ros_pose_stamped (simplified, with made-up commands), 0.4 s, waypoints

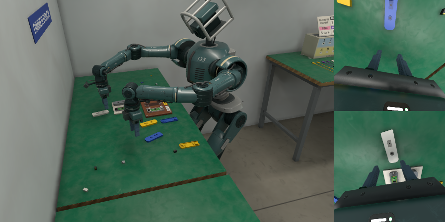R 599 -210 863, -1 -1 -100, -11 -99 1, 59. L 573 174 892, 0 0 -100, 1 100 0, 43. Base. Camera 906 1101 1560, -41 -76 -50, -87 49 -2
right_pose: {position: {x: 0.5992, y: -0.2095, z: 0.8631}, orientation: {x: 0.998, y: -0.057, z: -0.005, w: 0.003}}
right_gripper: {position: 0.0591}
left_pose: {position: {x: 0.5730, y: 0.1735, z: 0.8922}, orientation: {x: 0.005, y: 1.000, z: 0.000, w: 0.000}}
left_gripper: {position: 0.0429}
base: {forward: 0.0000, left: 0.0000, turn_left: 0.000}

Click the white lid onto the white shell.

right_pose: {position: {x: 0.6317, y: -0.2267, z: 0.8388}, orientation: {x: 0.999, y: -0.045, z: 0.000, w: 0.003}}
left_pose: {position: {x: 0.5729, y: 0.1734, z: 0.8922}, orientation: {x: 0.008, y: 1.000, z: -0.004, w: 0.002}}
base: {forward: 0.0002, left: 0.0001, turn_left: 0.000}
